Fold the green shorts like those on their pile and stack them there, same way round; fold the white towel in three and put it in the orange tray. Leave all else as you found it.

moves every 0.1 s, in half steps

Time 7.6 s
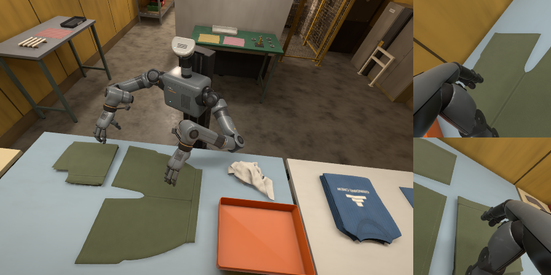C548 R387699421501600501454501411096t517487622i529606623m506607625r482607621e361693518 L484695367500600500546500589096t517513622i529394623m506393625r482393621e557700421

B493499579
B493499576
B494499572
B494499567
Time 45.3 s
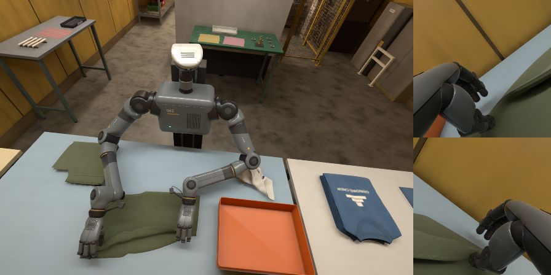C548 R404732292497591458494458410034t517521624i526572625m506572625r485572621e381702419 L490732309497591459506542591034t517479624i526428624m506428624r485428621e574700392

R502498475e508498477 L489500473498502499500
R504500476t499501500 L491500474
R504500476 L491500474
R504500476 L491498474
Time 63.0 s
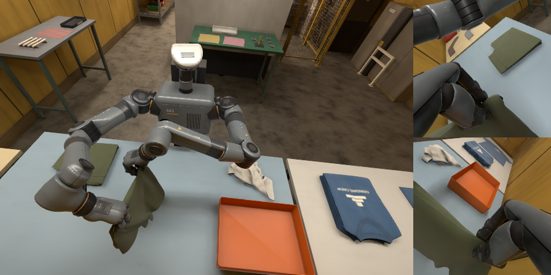C548 R442667303500600500600500493003t516532624i524550625m506551626r487548621e388648378 L445668352501600501600499493004t516467624i524447626m506447625r487450621e552648361

hold
hold
hold
hold
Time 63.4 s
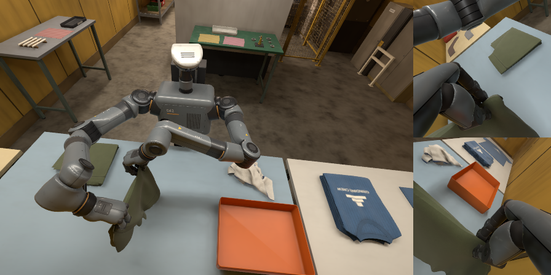C548 R442667303500600500600500493003t516532624i524550625m506551626r487548621e388648378 L445667352501600501600499493004t516467624i524447626m506447625r487450621e552648361

hold
hold
hold
L500498500
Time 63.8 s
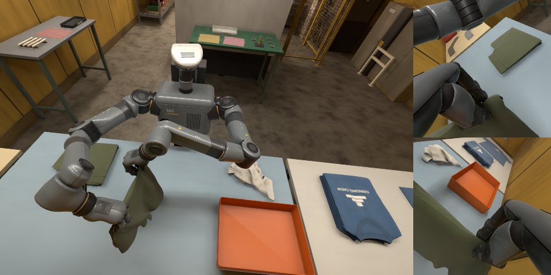C548 R442667303500600500600500493003t516532624i524550625m506551626r487548621e388648378 L445667352501600501600499493004t516467624i524447626m506447625r487450621e552648361

hold
hold
hold
hold
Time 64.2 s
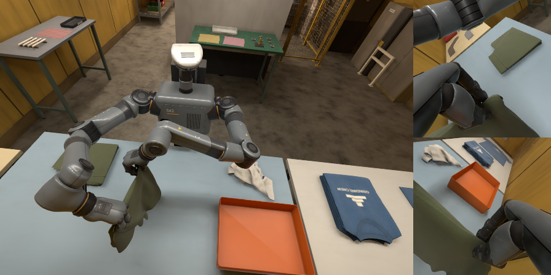C548 R441668303500600500600500493003t516532624i524550625m506551626r487548621e388648378 L445667352501600501600499493004t516467624i524447626m506447625r487450621e552648361

hold
hold
hold
hold
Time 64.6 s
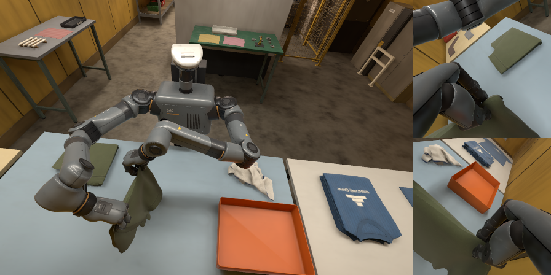C548 R442668303500600500600500493003t516532624i524550625m506551626r487548621e388648378 L445667352501600501600499493004t516467624i524447626m506447625r487450621e552648361

hold
hold
hold
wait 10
B500500498
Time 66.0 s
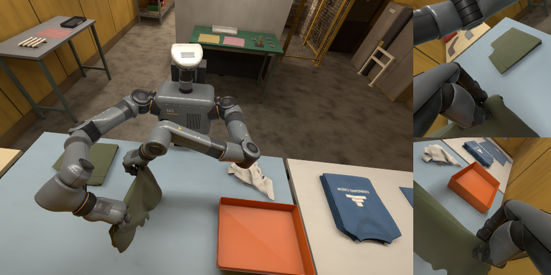C548 R442668303500600500600500493003t516532624i524550625m506551626r487548621e388648378 L445667352501600501600499493004t516467624i524447626m506447625r487450621e552648361

B500500492
B500500482
B500500471
R496498502 L496500502 B500500462
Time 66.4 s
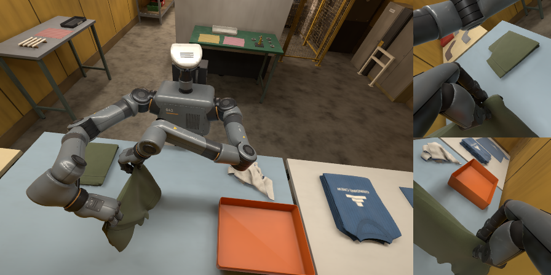C548 R433668305500600500599501487003t515532624i524550625m506551626r487548621e384648383 L439667355501600501599499487004t516467624i524447626m506447625r487450621e548648358

B500500453
R496498502 L498498503 B500500446
Rm500484491 B500500439
B500500434
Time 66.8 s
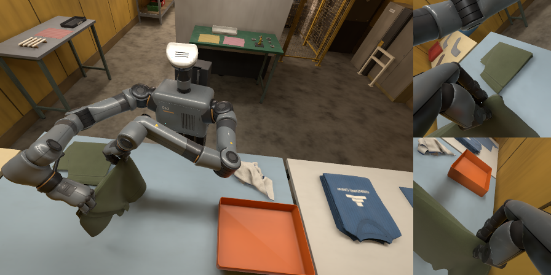C548 R407667317500600500596500470003t515532624i524550625m506551626r487549621e374648400 L422667364501600500596499471003t517467624i524446626m506447625r487450621e531648350

R499498502 B500500428
B500500424
B500500421
R501498503 L499498504 B500500418
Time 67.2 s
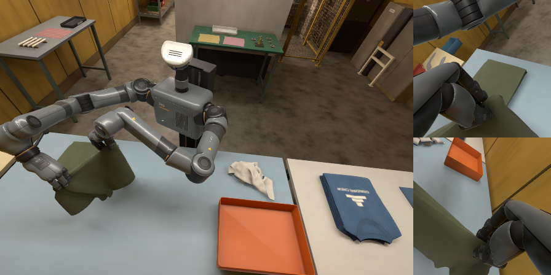C548 R377667339500600500586500449003t514532624i524550625m506552626r487549621e363648426 L402667381501600500586499450003t518467624i524446626m506447625r487450621e506648342

B500500418
Ri498475487 B500500418
B500500421
B500500424
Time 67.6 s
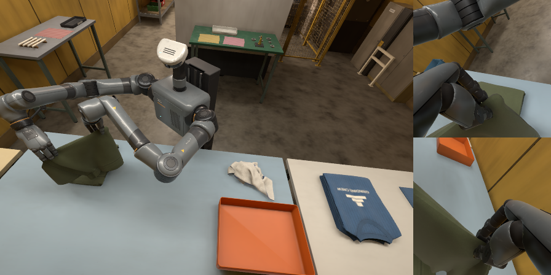C548 R352667369500600500571500430002t513532624i524550625m506552626r487549621e360648457 L386667404501600500572499430003t518467624i524446626m506447624r487450621e477648341

L503498499 B500500429
B500500434
B500500441
R501498498 B500500449
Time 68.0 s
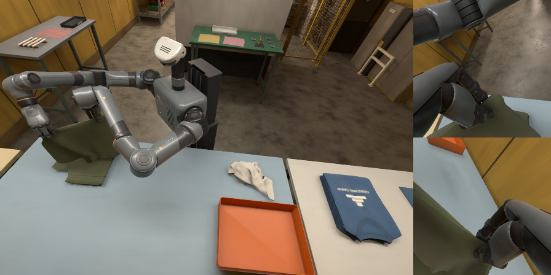C548 R337667396500600500557500418002t513532623i524550625m506552626r487549622e362648483 L378667424501600500557499418003t519467624i524446626m506448624r487450621e454648345

B500500457
R502498497 L504500498 B500500465
B500500475
R502498497 B500500485
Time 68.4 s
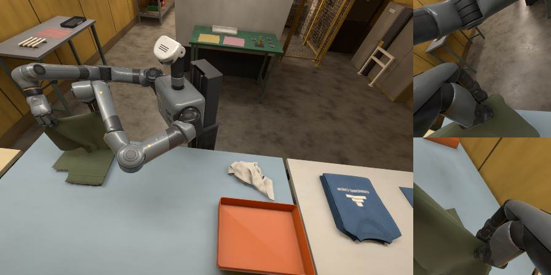C548 R332667411500600500548500413002t513532623i524549625m506552626r487549622e366648496 L375668434501600499549499413003t519467624i524446626m506448624r487450621e442648349

R501498496 L502498497 B500500494
hold
hold
R500500500
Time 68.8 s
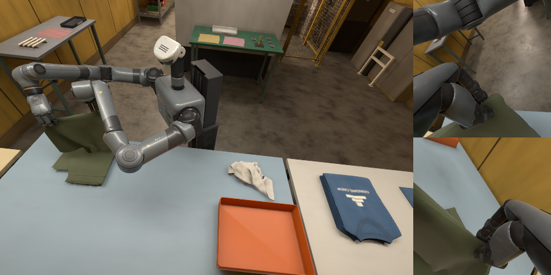C548 R332667411500600500548500412002t513532623i524549625m506552626r487549622e366648497 L375668434501600500548499412003t519467624i524446626m506448624r487451621e441648350

Lm500512494
hold
hold
hold
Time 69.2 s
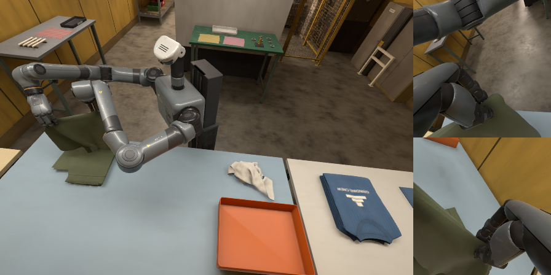C548 R332667411500600500548500412002t513532623i524549625m506552626r487549622e366648497 L375668435501600500548499412003t519467624i524446626m506448625r487451621e441648349

hold
hold
hold
hold
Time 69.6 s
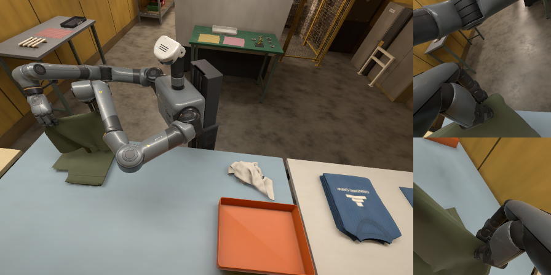C548 R332667411500600500548500412002t513532623i524549625m506552626r487549622e366648497 L375668434501600500548499412003t519467624i524446626m506448625r487451621e441648349

hold
hold
hold
hold
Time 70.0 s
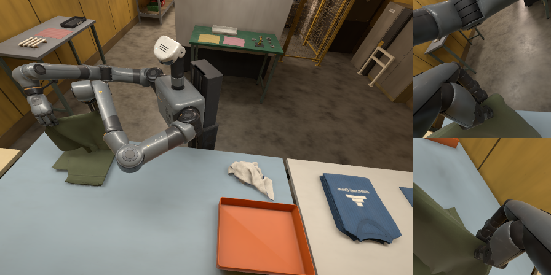C548 R332667411500600500548500412002t513532623i524549625m506552626r487549622e366648497 L375668434501600500548499412003t519467624i524446626m506448625r487451621e441648349

hold
hold
hold
hold
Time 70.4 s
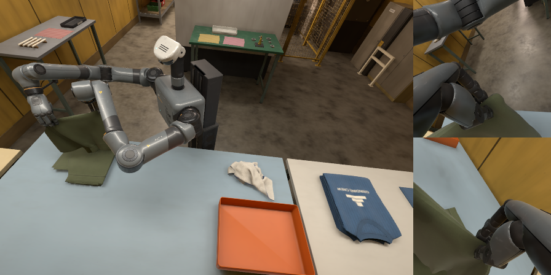C548 R332667411500600500548500412002t513532623i524549625m506552626r487549622e366648497 L375668434501600500548499412003t519467624i524446626m506448625r487451621e441648349

hold
hold
hold
hold
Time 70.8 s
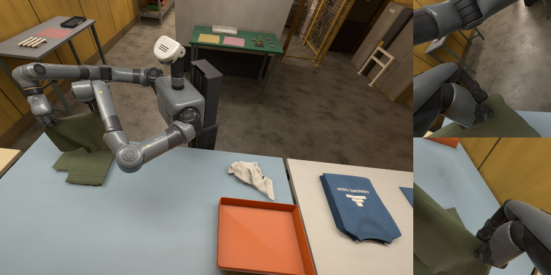C548 R332667411500600500548500412002t513532623i524549625m506552626r487549622e366648497 L375668434501600500548499412003t519467624i524446626m506448625r487451621e441648349

hold
hold
hold
hold
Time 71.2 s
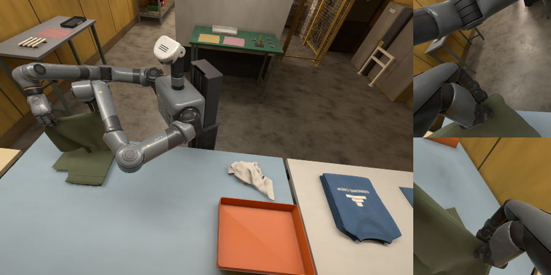C548 R332667411500600500548500412002t513532623i524550625m506552626r487549622e366648497 L375668434501600500548499412003t519467624i524446626m506448625r487451621e441648349

hold
hold
hold
hold
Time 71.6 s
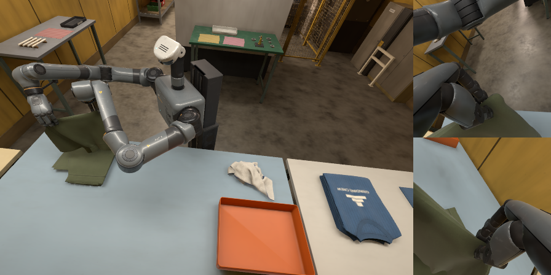C548 R332667411500600500548500412002t513532623i524550625m506552626r487549622e366648497 L375668434501600500548499412003t519467624i524446626m506448625r487451621e441648349

hold
hold
hold
R498498499500502500500 L500498493500502500500
R497498498500506500500 L500498486500506500500
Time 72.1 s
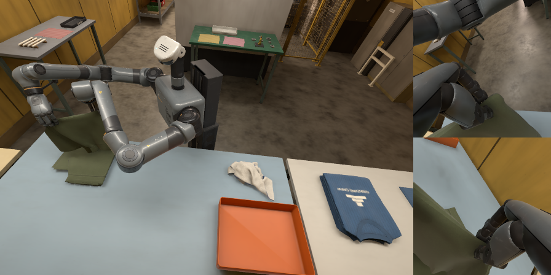C548 R332667411500600500548500412002t513532623i524549625m506552626r487549622e366648497 L375667434501600500548499412003t519467624i524446626m506448625r487451621e441648349

R492496497497508501500 L500496476498510499500t503459479
R491494496497512501500 L500494468498512499500
R490494493498514499500 L498494460497514501500
R491494489498516499500 L499494456497516501500
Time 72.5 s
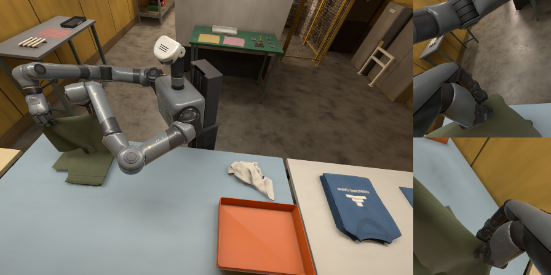C548 R330667410501600499540499408002t512532623i524549625m506552627r487549622e366648497 L375667427501600498540498408003t520467624i524446626m506448625r487451620e443649348

R488494485496516499500t510542480 L498494453497516498500
R490494483496516499500 L498494453497516498500
R491496482497518501500 L498496453497518501500t503459479
R489496481497518501500t510542479 L498496453497518501500
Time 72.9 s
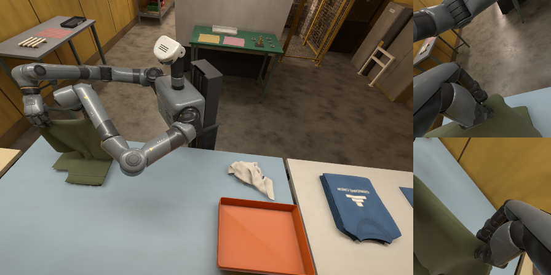C548 R327666406501600497528497404002t512532624i524549625m506552627r487550622e366648497 L374666417501600496528496404003t520467624i524446626m506448625r487451620e444649346

R491494477497516501500 L499494451497516498500
R492496476497516501500 L499496451497516498500
R492498476496516499500 L499496451497518501500
R493498474496516499500 L499496451497518501500
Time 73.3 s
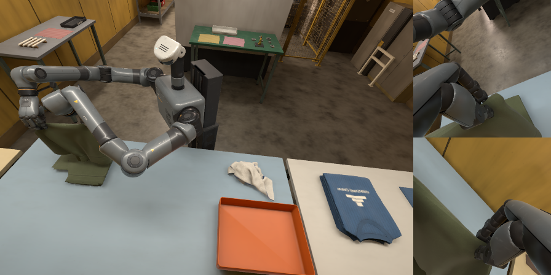C548 R325665401501600494516494401002t512532624i524549625m506552627r487550622e366648495 L374665406501600495515495401002t520467624i524446626m506448625r487451620e446649345

R495496472497518501500 L499498451496516499500
R495496472497518501500 L499498451496516499500
R496498471497516501500 L499496451497516498500
R497498469496514499500 L499498451497516498500e498488499
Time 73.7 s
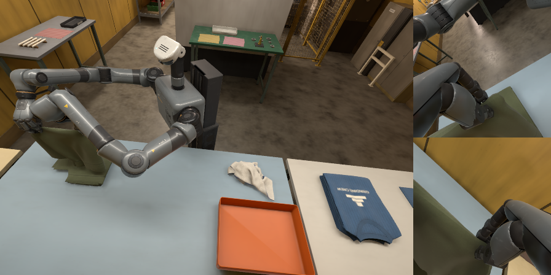C548 R324665394500600492503492400002t511532623i524549625m506552627r487550622e366648492 L373665395500600492503492400002t520466624i524446626m506448625r487451620e446648345

R497498469494510501500 L499500451496510499500e506486494
R498500467494504501500 L500498450493504500500
R501500462493500500500 L500498450493502500500
R498500460493500500500 L500500450493500500500m500512493
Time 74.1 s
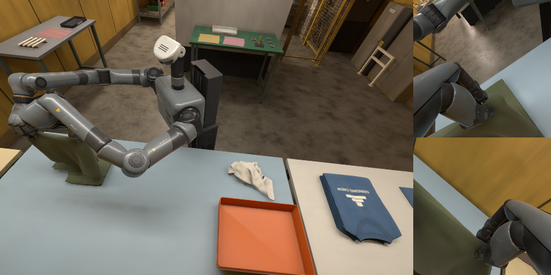C548 R324665387500599488499488401002t511532623i524549625m506552627r487550622e366649487 L373665384500599489498489401002t521466624i524446626m506448625r487451620e447646343

R499500456493500503500 L500498450492498502500
R499500451493500503500 L500500450490500501500
R499500448493500500500 L501500448493500500500
R498502446493500500500 L503500449493500500500e513484492
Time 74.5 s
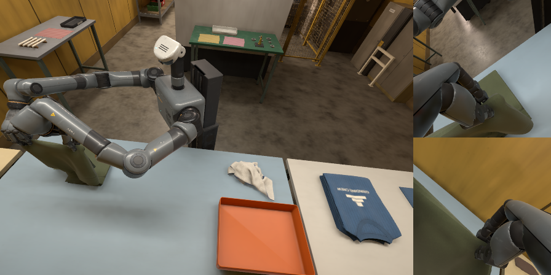C548 R323665376500599483499483401002t511532623i524549625m506552627r487550622e367649478 L373665373500599483498483401002t521466624i524446626m506448625r487451620e449645342

R500502442492500502500e511490455 L501502448493498500500e517472490
R500502442492500502500 L501500448493498500500
R501498448 L502500453493500500500
R502502453494500501500 L504502459493500500500
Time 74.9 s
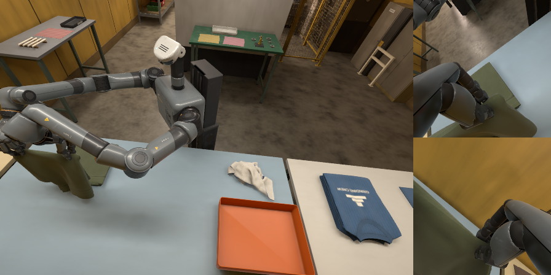C548 R324666363500598479499479402002t511532623i524549625m506552627r487550622e371646467 L373666361500598479498479402002t520466624i524446626m506448625r487451620e451641341

R503500463 L502500468494500501500
R502500475 L502500479
R501498488497500501500 L501500491497498501500
hold
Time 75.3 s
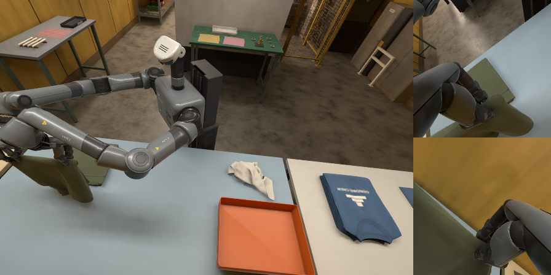C548 R324666357500597476499476403002t511532623i524549625m506552627r487550622e373645461 L373666356500597476498476403002t520467624i524446626m506448625r487451620e452641340

hold
hold
hold
hold
